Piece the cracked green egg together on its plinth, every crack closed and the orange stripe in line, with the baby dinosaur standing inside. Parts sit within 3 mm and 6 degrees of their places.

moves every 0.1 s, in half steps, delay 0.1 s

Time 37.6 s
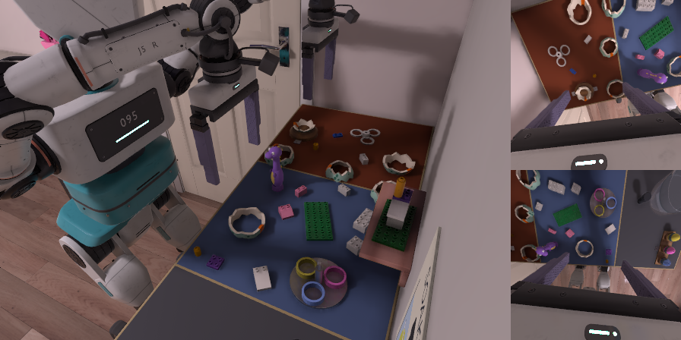C539 R479603381500600500447500415128e411549350 L532614476500600500447500415128e477560526

hold
R500496500 L500496500
R500486500e500486500 L500486500e500486500
R500472500e500470500 L500472500e500470500
R500460500e500460500 L500460500e500460500
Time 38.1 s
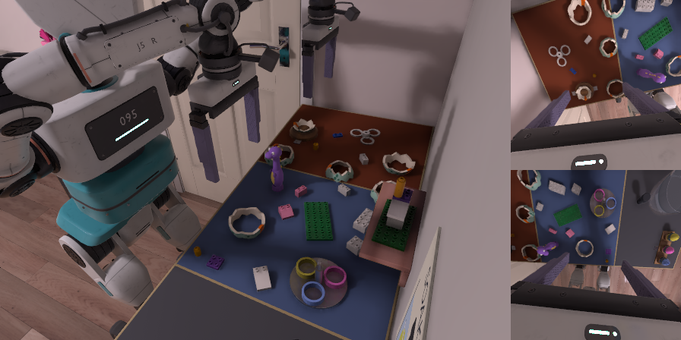C539 R479599381500600500447500415128e411545350 L532611476500600500447500415128e477557525

R500452500e500458502 L500452500e500456498
R500450500e501458504 L500450500e500456498
R500456500e500460502 L500456500e500458498
R500462500e500462500 L500460500e500460500
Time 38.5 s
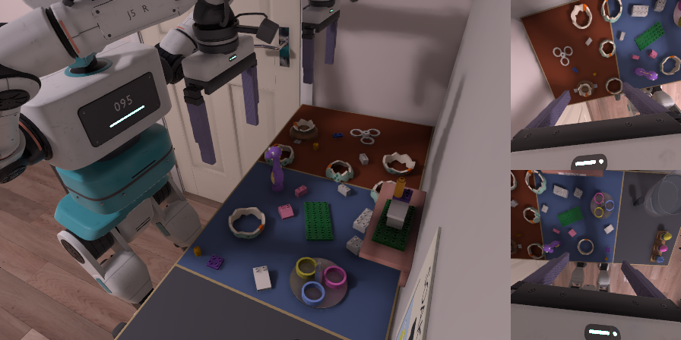C539 R479589381500600500447500415128e411536350 L532600476500600500447500415128e477547525

R500462500e500462500 L500462500e500462500
R500462500e500462500 L500462500e500462500
R500462500e500462500 L500464500e500462500
R500464500e500462498 L500464500e500462502
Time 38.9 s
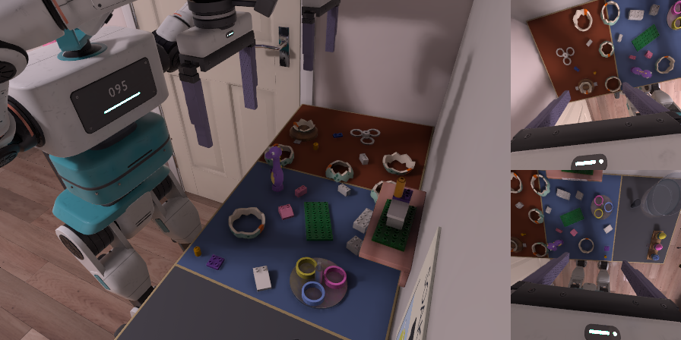C539 R479580381500600500447500415128e411527350 L532591476500600500447500415128e477538525

R500462500e500460498 L500462500e500462500
R500462500e500460500 L500462500e500462500
R500464500e500462500 L500462500e500462500
R500470500e500464498 L500470500e500464502
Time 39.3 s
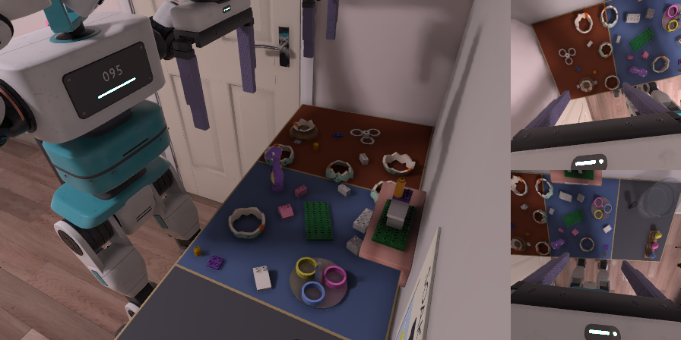C539 R479571381500600500447500415128e411519350 L532583476500600500447500415128e477530525

R500482500e499470496 L500482500e503474504
hold
hold
hold
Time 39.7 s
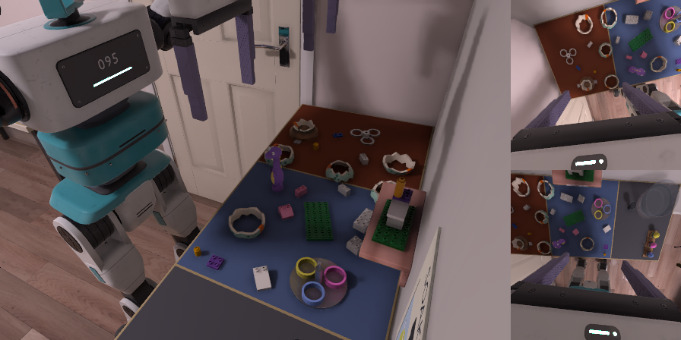C539 R479569381500600500447500415128e411515350 L532581476500600500447500415128e477526526

hold
hold
B503500497
B513500484
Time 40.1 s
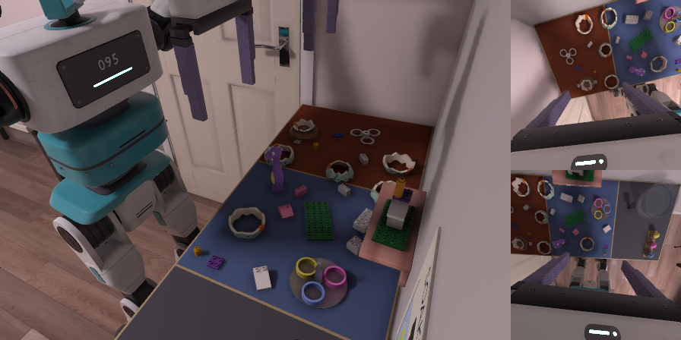C539 R479569381500600500446500416128e411515349 L532580475500600500447500415128e478526525

B527499466
L505502493 B538498453
R503502491 L505502491 B541498450
R499500496 B535499457
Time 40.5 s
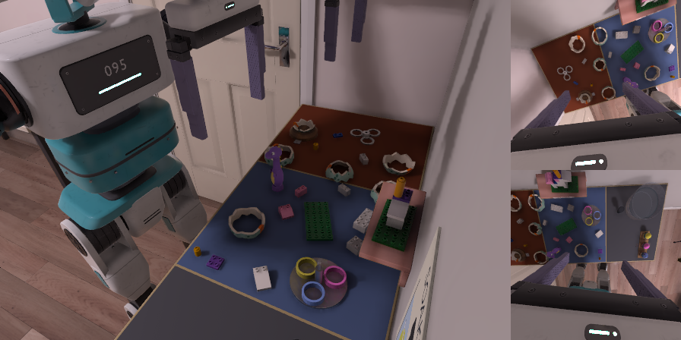C539 R483569360500600500436500423128e412515338 L548581447500600500436500423128e500526504

B522500472
hold
R497496509 L497498509
hold
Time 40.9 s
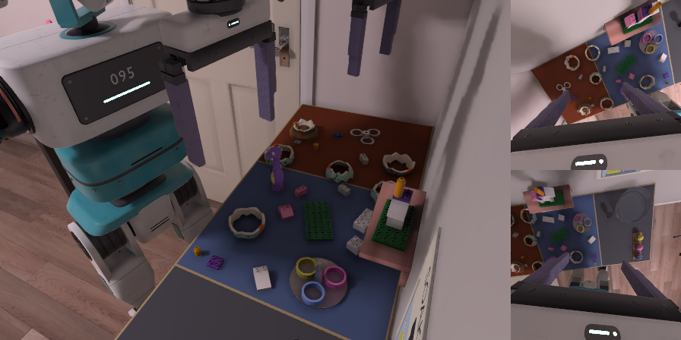C539 R483569352500600500432500426128e412515334 L553581436500600500432500426128e508526495

hold
hold
hold
hold
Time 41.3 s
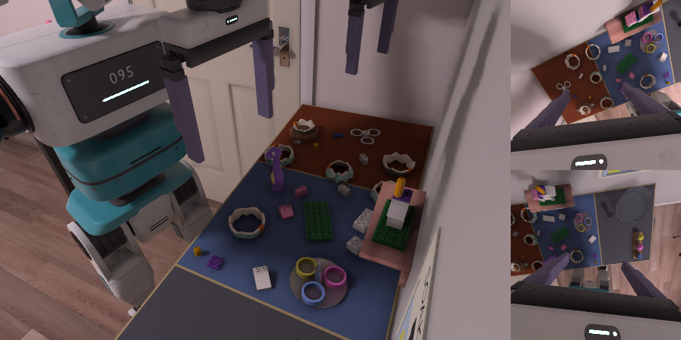C539 R483569353500600500432500426128e412515334 L553581436500600500433500426128e508526495

hold
hold
hold
L503500506500498500500
L507500517500496500500
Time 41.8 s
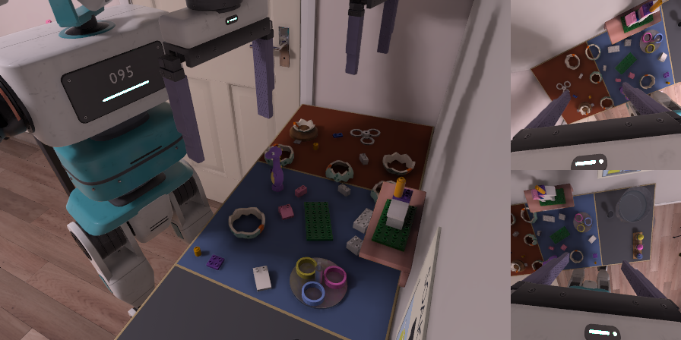C539 R483569353500600500432500426128e412515334 L553581436500600500433500426128e508526495

L510502529500492498500
L514506540500490498500e490512528
L516508550498488498500e487514534
L517512558498484498500e488522540
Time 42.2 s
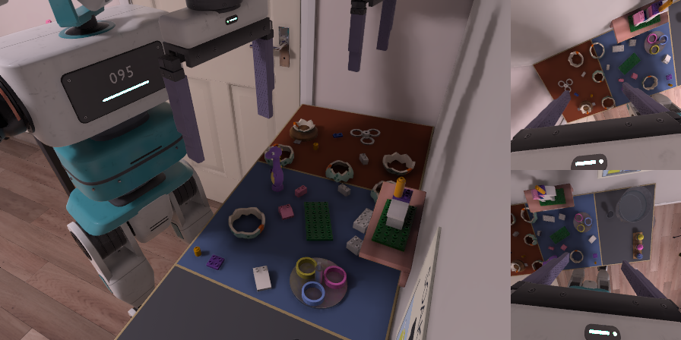C539 R483569353500600500432500426128e412515334 L555581444501600499438500422128e506529501

L516520566498482498500e488530542
L514528569498482500500e488536542
L512534565498484502500e490542540
L509544561498484502500e493548537
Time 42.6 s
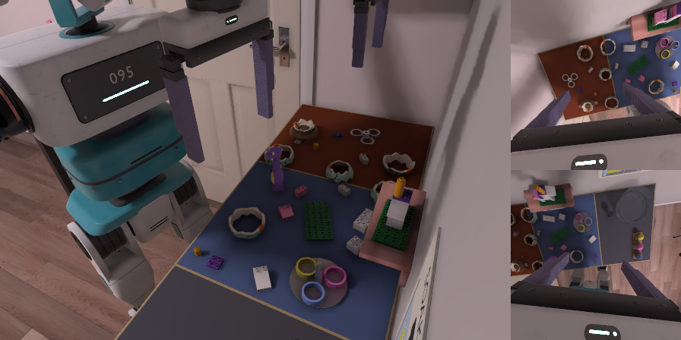C539 R483569353500600500432500426128e412515334 L558586458502600497449498414128e503538511

L506554552499486504500e497556533
L502560540497488507500e500562526
L500564524497490507500e503566520
L497566509499494506500e509564509
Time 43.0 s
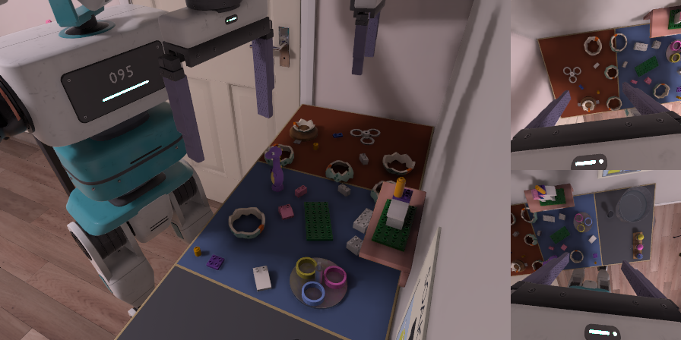C539 R483569353500600500432500426128e412515334 L559599469498600494458493409128e503552517

L497566492499500506500e514564500
L497562478501504506500e519564489
L497556464501506504500e521562481
Re500500502 L497550456500508502500e524554474
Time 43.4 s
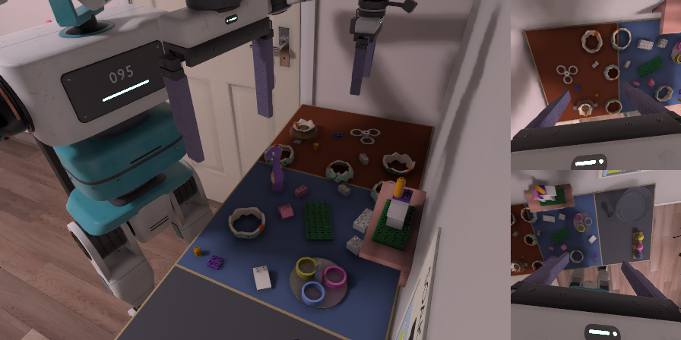C539 R483569353500600500432500426128e412515334 L559611467494600493458491410128e506563517

L500540447502510500500e526546470
L499528441504512497500e529532463
L499520441504512497500e527526462
L502512443503512495500e525520462
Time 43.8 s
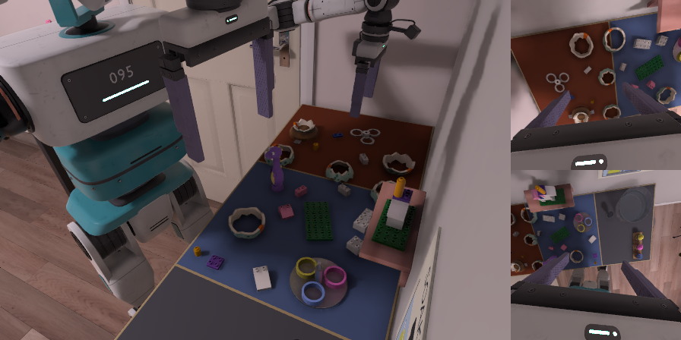C539 R483569353500600500432500426128e412515334 L559621454493600496451493413128e513575507

L502508447503512493500e521516465
L503502455503512493500e518510469
L503500463503510493500e516506471
L502498469501506496500e511500480
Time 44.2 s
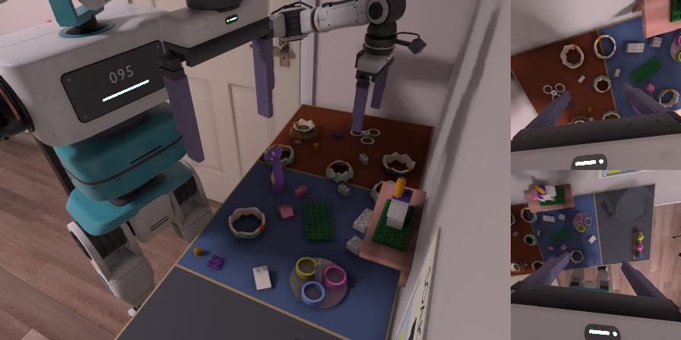C539 R483569353500600500432500426128e412515334 L559623444497600499443497418128e517577501

L501498478501504496500
L502498488
L501500496500502500500
hold
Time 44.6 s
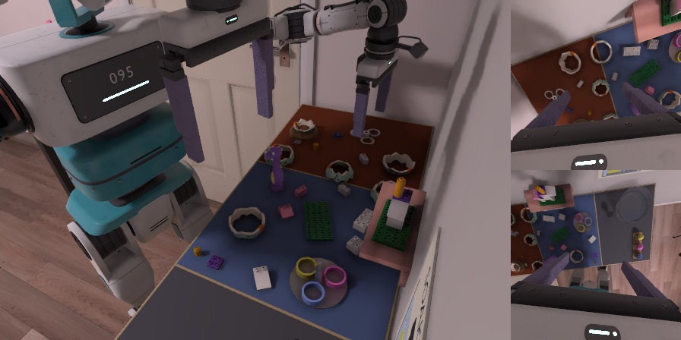C539 R483569353500600500432500426128e412515334 L560622439500600500440500420128e519577498

L500500500
hold
L500502500500498500478
L513516504500496500500
L530532510500490500500
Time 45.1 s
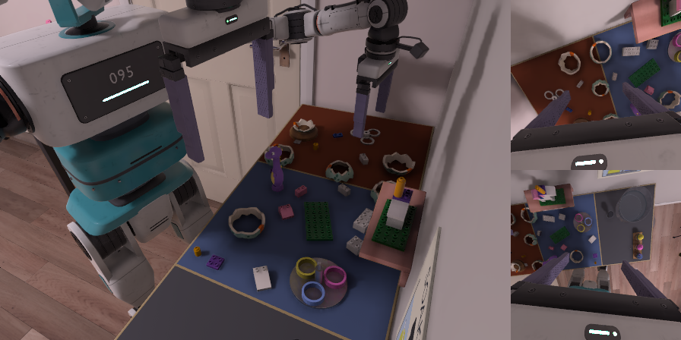C539 R483569353500600500432500426128e412515334 L560623439500600500441500419128e519578497

L546552513500482500500
L559566517500476498500
L565574519500472498500
L570576520500470498500
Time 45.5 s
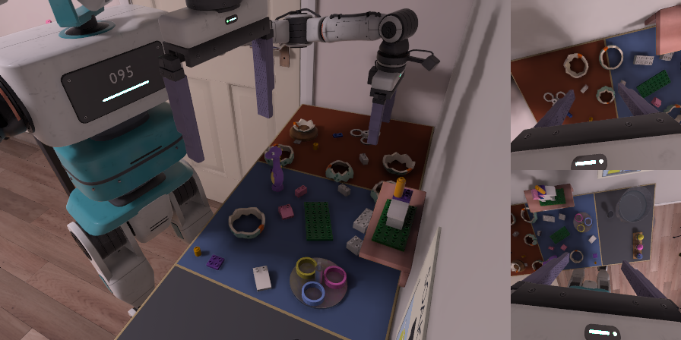C539 R483569353500600500432500426128e412515334 L569633442500600500451500413106e519580496

L568576520500472500500
L561570519500476498500
L548554513500482498500
L532534509500488498500
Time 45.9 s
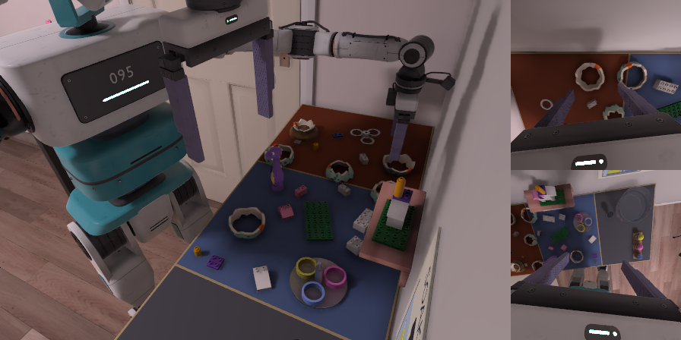C539 R483569353500600500432500426128e411515334 L585651447499600500472500404106e522586486

L517516504
hold
hold
L500500500
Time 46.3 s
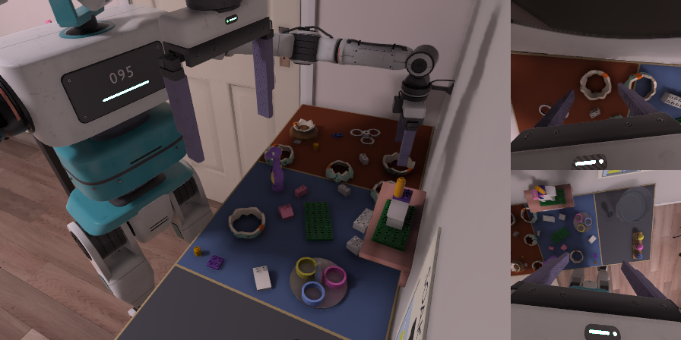C539 R483569353500600500432500426128e412515334 L588654448500600500476500403106e522587484

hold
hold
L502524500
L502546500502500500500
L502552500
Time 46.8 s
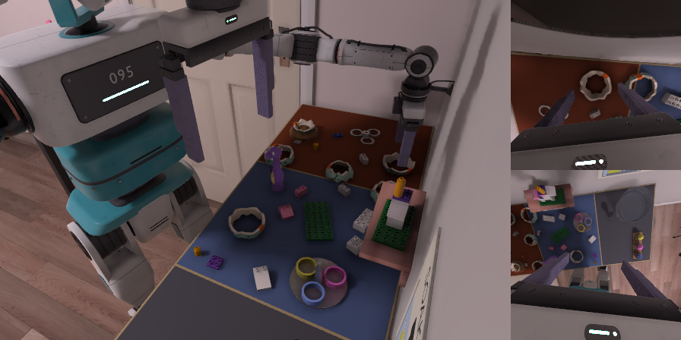C539 R483569353500600500432500426128e412515334 L588658448500600500475500403106e522589483

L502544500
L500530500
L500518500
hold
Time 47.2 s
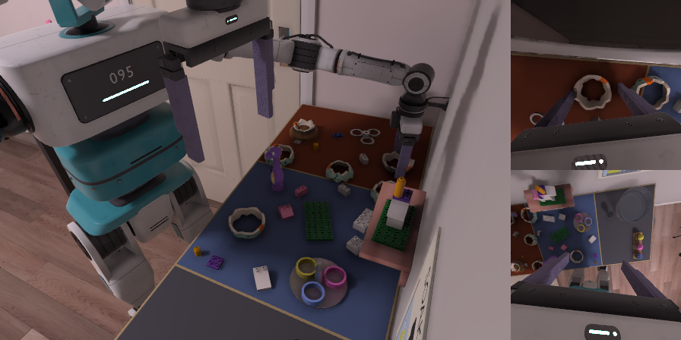C539 R483569353500600500432500426128e412515334 L588666448500600501476501403106e522592481

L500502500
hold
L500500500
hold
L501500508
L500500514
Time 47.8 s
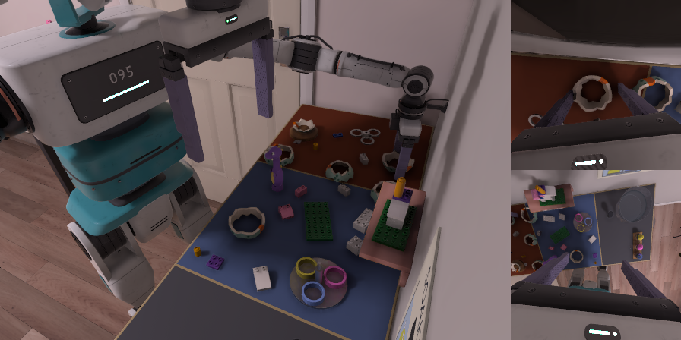C539 R483569353500600500432500426128e412515334 L588667448500600501475501403106e522592482

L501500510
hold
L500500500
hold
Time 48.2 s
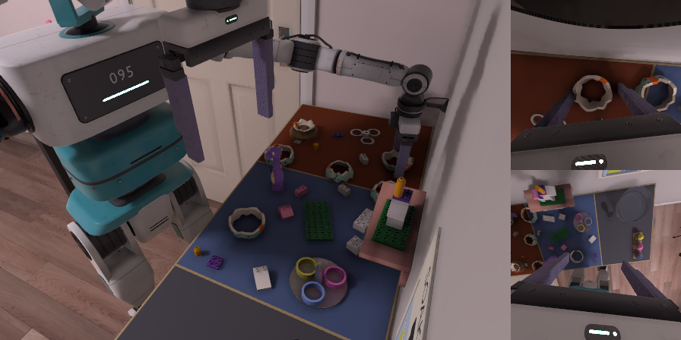C539 R483569353500600500432500426128e412515334 L589667450500600500475500403106e522592482

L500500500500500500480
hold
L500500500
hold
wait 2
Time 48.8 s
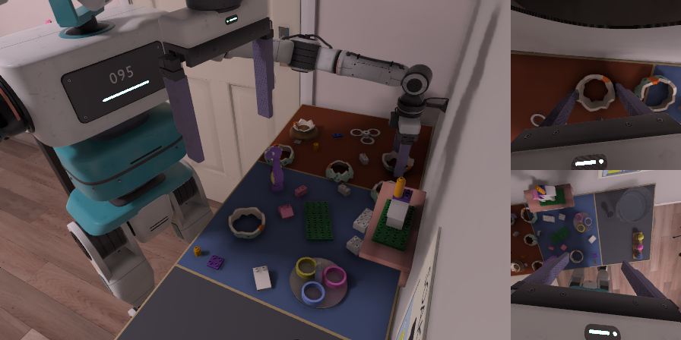C539 R483569353500600500432500426128e412515334 L589667450500600500475500403088e522591483

L500500500500500500497
hold
L498498500
L495480505
L488460512500504500500e497478533
L471448523500524500500e488468558
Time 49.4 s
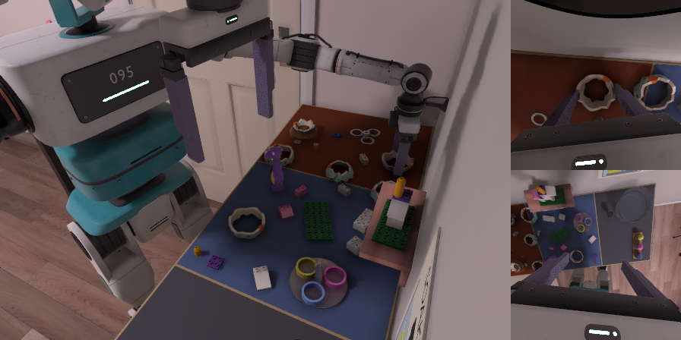C539 R483569353500600500432500426128e412515334 L588664450500600500475501403087e521589486

L456444533500546500500
L450452542500560502500
L448462544498564502500
L446472542498566502500
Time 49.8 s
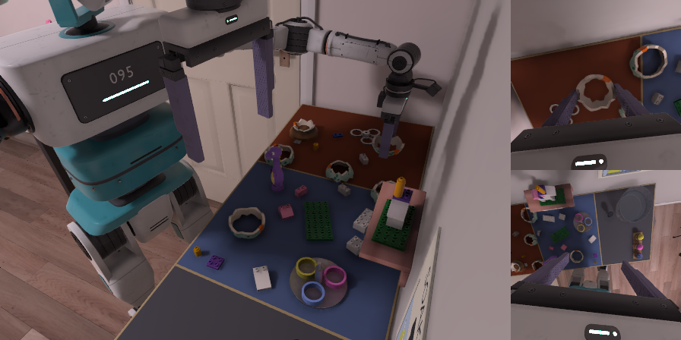C539 R483569353500600500432500426128e412515334 L580654457501600501447501415087e517583499

L446478542500566502500
L448484542500564502500
L448490544500564502500
L448494542500564502500
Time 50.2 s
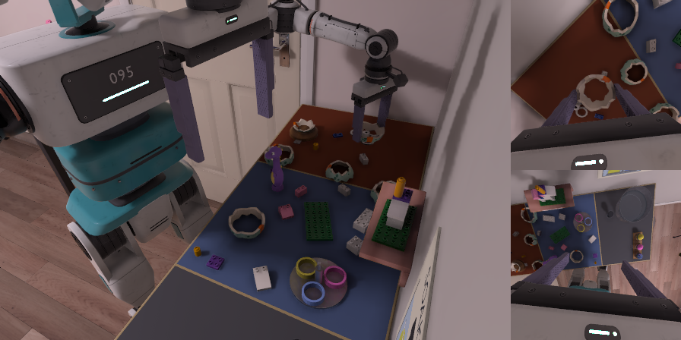C539 R483569353500600500432500426128e412515334 L566649467501600500410501457087e507568515

L450496542500564500500
L450500542500564500500
L450500542500564502500
L450502544500564502500
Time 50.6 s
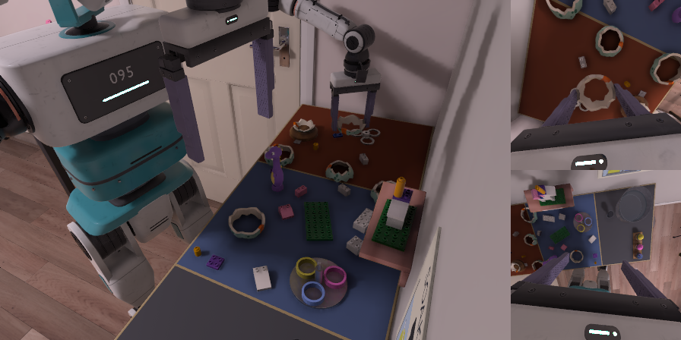C539 R483569353500600500432500426128e412515334 L554648477501600500400501505087e498554522

L450504544500566502500e459458520
L450504544500566502500
L448506544500564500500
L444506545500564500500
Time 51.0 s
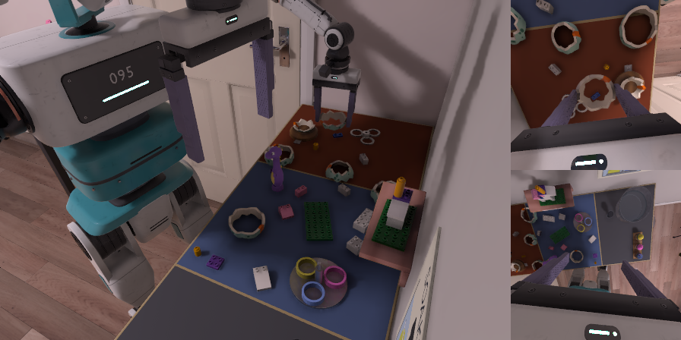C539 R483569353500600500432500426128e412515334 L544649485500600500412500548087e491547525

L444506547500564502500
L444510547500562502500
L446512544500558500500
L457510537500544500500
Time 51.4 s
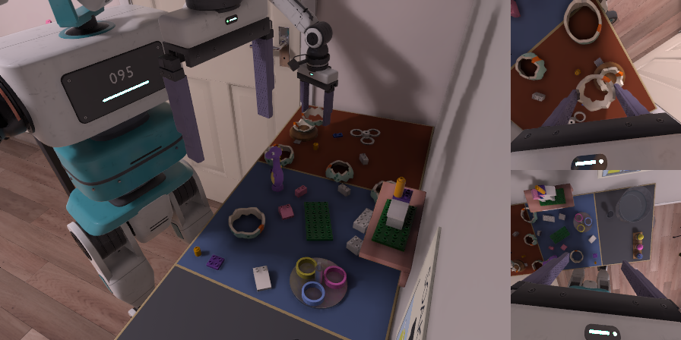C539 R483569353500600500432500426128e412515334 L530651496500600500450500586087e478537528

L469506525500528502500
L484504513500514502500
hold
hold
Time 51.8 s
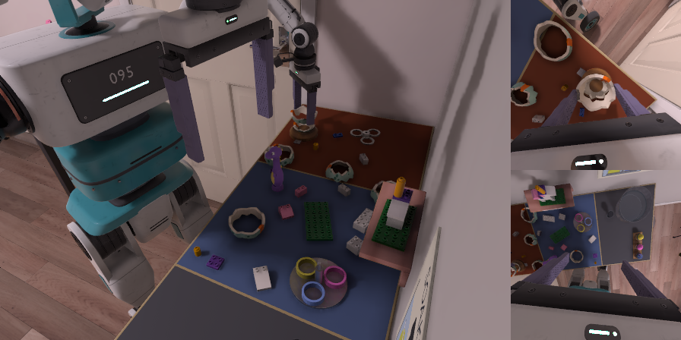C539 R483569353500600500432500426128e412515334 L524652501500600500467500594087e474536529

hold
hold
L502514502500508500500
L502530502500514500500
L500530502500510500500
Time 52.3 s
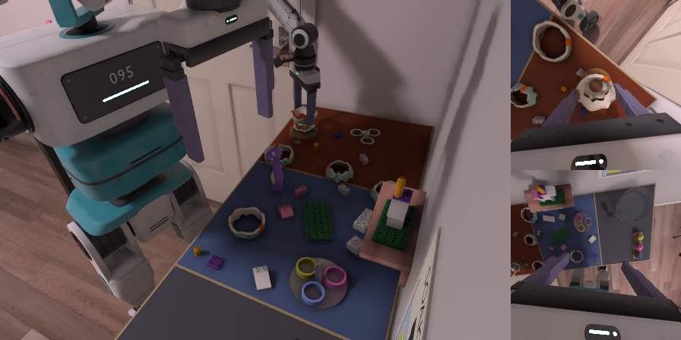C539 R483569353500600500432500426128e412515334 L525655501500600500470500596087e477538529

L500524502
L500514500
L500508500
L500504500
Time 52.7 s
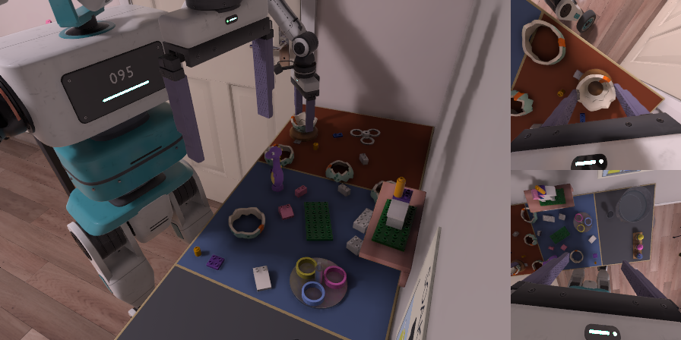C539 R483569353500600500432500426128e412515334 L525659501500600500473500596087e479539529

hold
hold
L500500500500500500519
hold
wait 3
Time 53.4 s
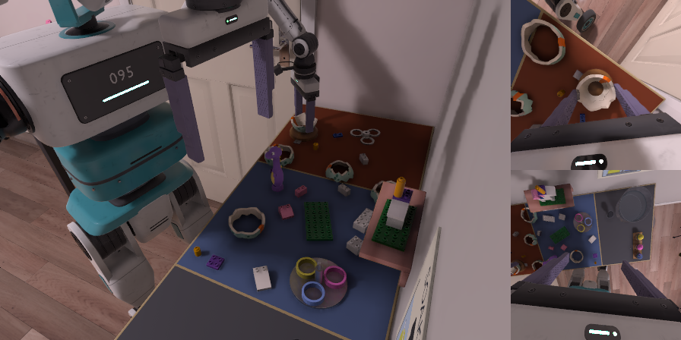C539 R483569353500600500432500426128e412515334 L525660501500600500473500596106e479539529

hold
L500490500
L500472500
L500450500
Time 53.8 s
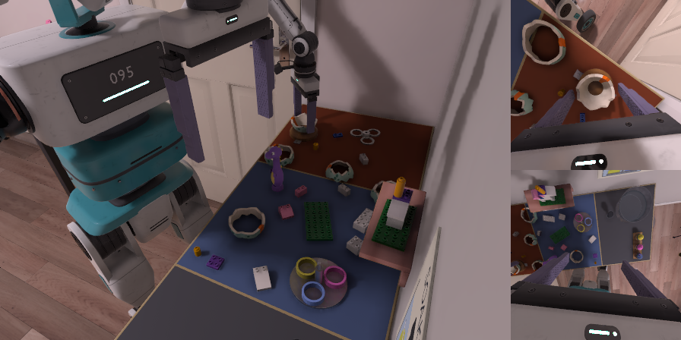C539 R483569353500600500432500426128e412515334 L525657501500600500473500596106e477538529

L500430502
L500416500
L500410498
L500412500
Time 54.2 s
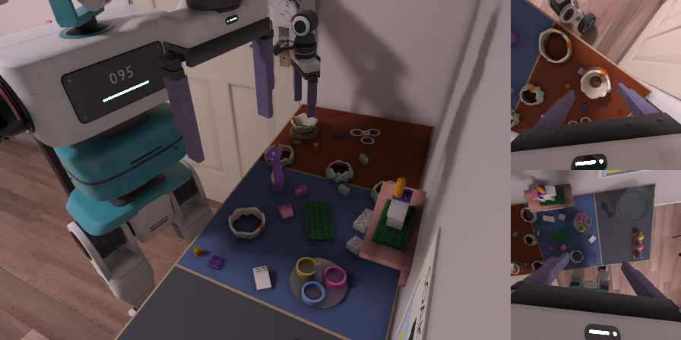C539 R483569353500600500432500426128e412515334 L525639501500600500473500596106e467531529

L500418500
L500434500
L500454500
L500474500
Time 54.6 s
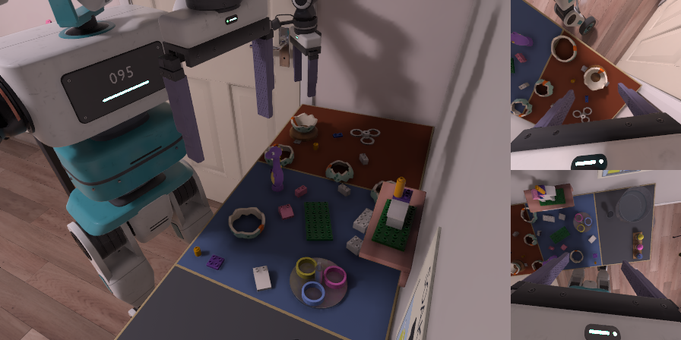C539 R483569353500600500432500426128e412515334 L525625501500600500473500596106e461528528

L500490500
L502498500
hold
hold
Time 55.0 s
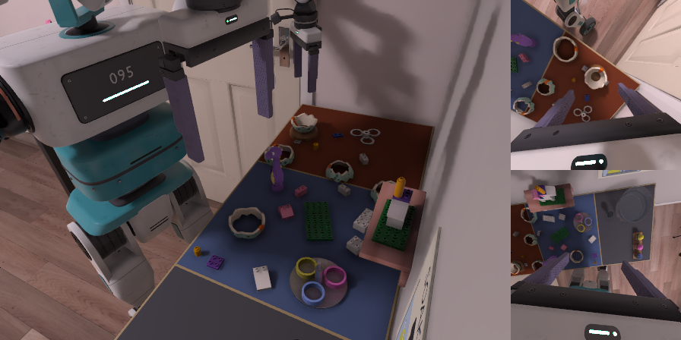C539 R483569353500600500432500426128e412515334 L525622501500600500473500596106e460528528

B495500499
B483500496
B470500492
B464500490
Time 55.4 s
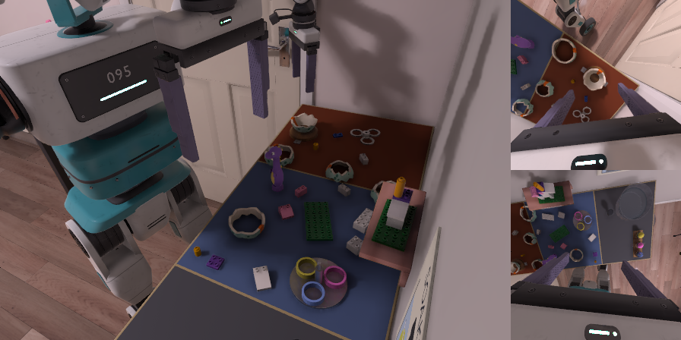C539 R478569356500600500431500427128e405515339 L521623504500600500474500597106e456528532

B470500492
B485500496
hold
hold
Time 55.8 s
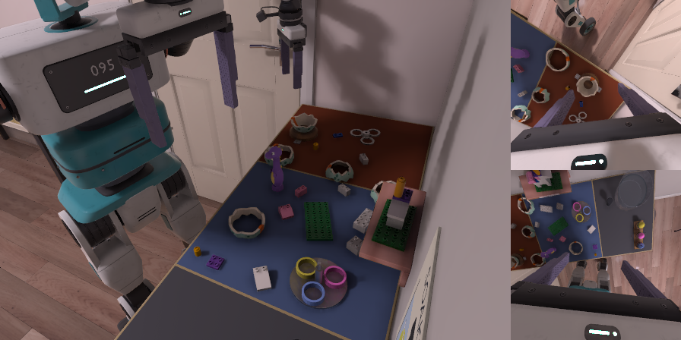C539 R469569361500600500430500428128e398515344 L515622509500600500476500597106e451528537

hold
hold
hold
hold
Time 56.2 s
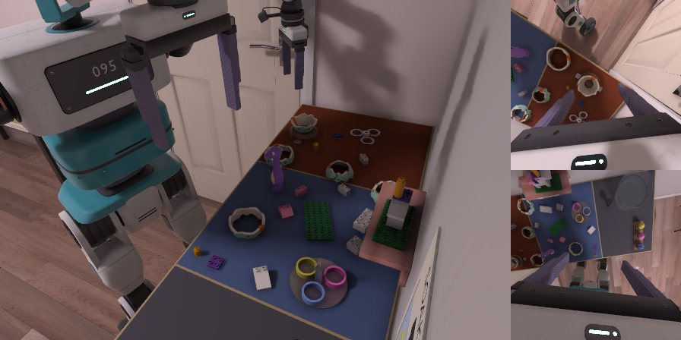C539 R470569361500600500430500428128e398515344 L516622508500600500476500597106e452528536

hold
Le498520512
Le495542523
Le496552527
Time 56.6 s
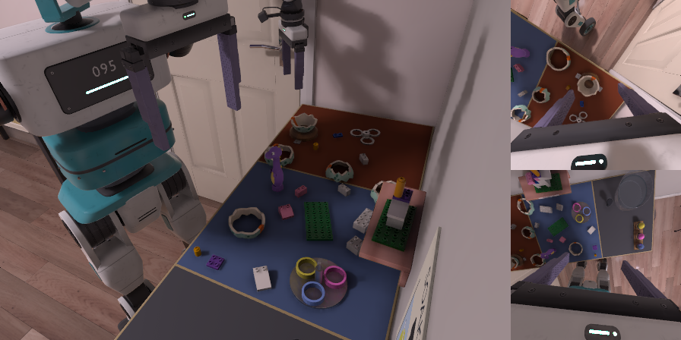C539 R470569361500600500430500428128e398515344 L516622508500600500476500597106e451532539

Le498554525
Le499554522
Le499556520
Le502554516
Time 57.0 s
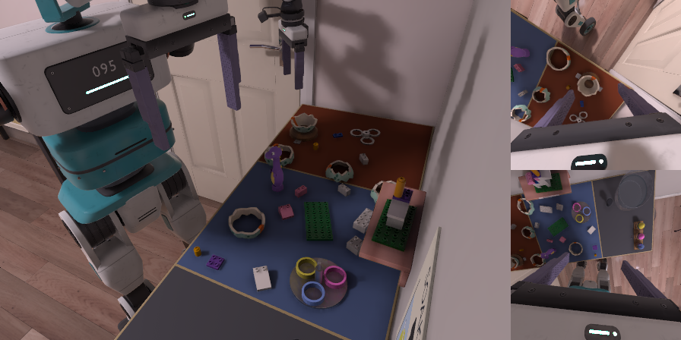C539 R470569361500600500430500428128e398515344 L516622508500600500476500597106e451545544

Le504554514
Le504554512
Le503556510
R498500498 L500500498500500500505e507548505
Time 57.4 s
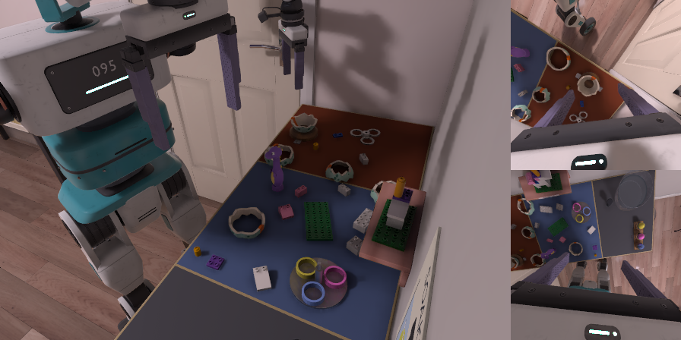C539 R470569361500600500430500428128e398515344 L516622508500600500476500597106e451557547

R487500494 L497498480e516530500
R472500486 L494496460500502500500e522510497
R449500471 L490492435500504500500e535500493
R427498460 L485490413500506500500e551500488
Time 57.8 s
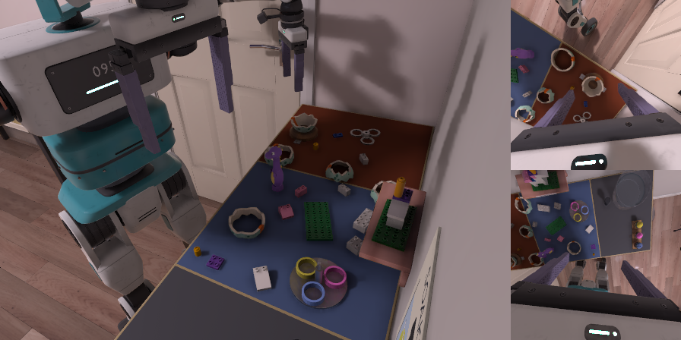C539 R464569357500600500430500428128e392514340 L515622499500600500477501597111e456561546

R412498454 L482492404500506500500e566502480
R408500451 L481492400500506500500e575504475
R410500453 L481492400500506500500e582508468
R417500456 L479492400500506502500
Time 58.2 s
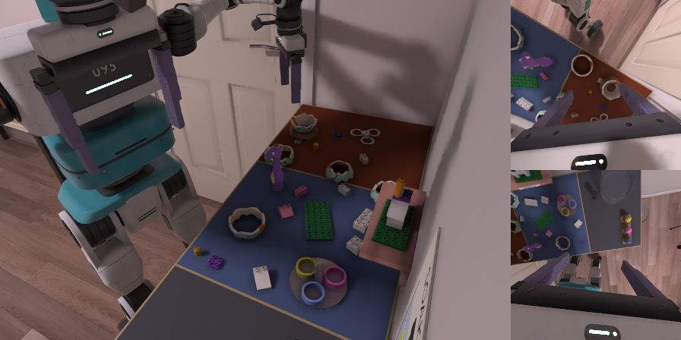C539 R444569346501600500430501428128e372514329 L511620477501600500482500598111e473562541

R434500465 L477494400498506502500
R454500477 L475496401498508500500
R476500487 L471498403498508500500
L469500403498506500500
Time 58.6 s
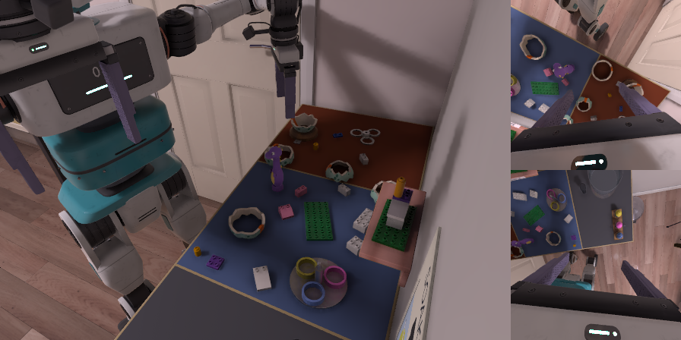C539 R433569340501600500430501428128e361517325 L506618455500600500487500599111e493565528

L464504404500506500500
L458506405500508500500
L452512410498508500500e560512400
Re499494504 L447518415498508500500e546512402
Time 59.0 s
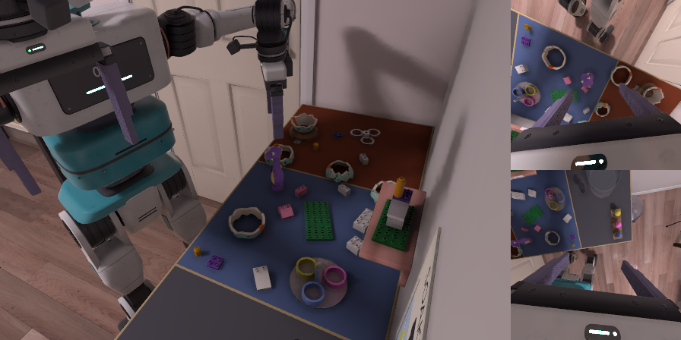C539 R433569340500600500430500428128e361517325 L497620434500600501493499600111e510569506

L442526422498508500500e538518399
L440538426498506502500
L447550431498506502500
L456560434498506500500
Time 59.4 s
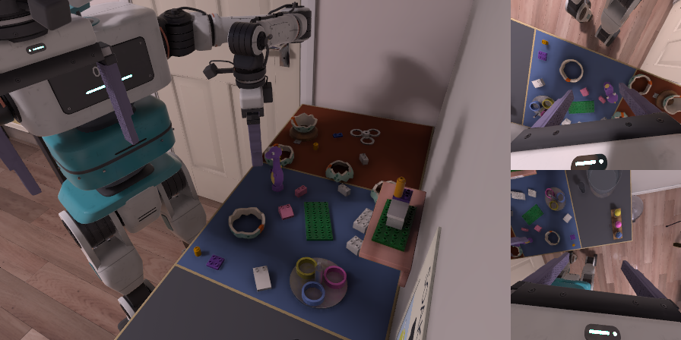C539 R434569340500600500430500428128e361516326 L485628417500600500498500600111e517575483

L466570436498506500500
L477576439500506500500
L486576444500506500500
L491574451498506500500
